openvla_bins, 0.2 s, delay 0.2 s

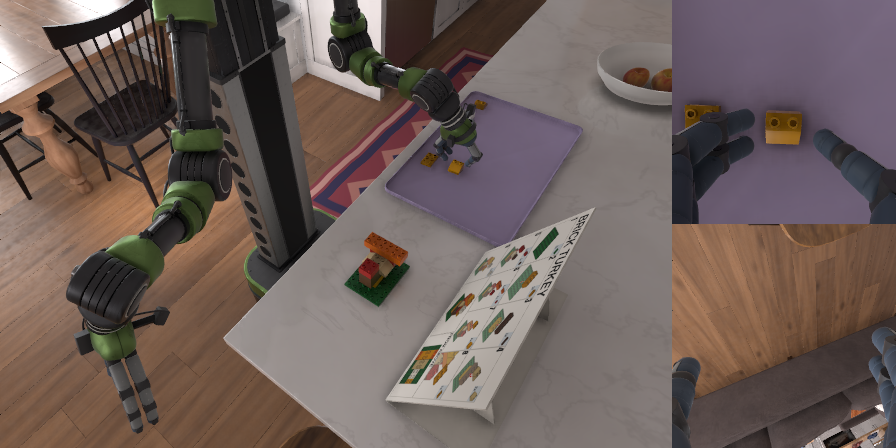R -334 268 700, 2 92 39, 67 27 -69, 126, tips 0 -75 146, 12 74 147, -12 74 147. L 325 -177 1168, 23 43 87, 78 45 -43, 44, tips 0 31 145, 12 -30 146, -12 -30 146. Base. Camera 872, -7 -62 -78

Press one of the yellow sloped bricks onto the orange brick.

128 128 128 128 128 128 255 128 128 128 128 128 128 128 128 128 129 133 134 128 128 128 91 128 128 128 128 128 128 128 128 128 128 128 128
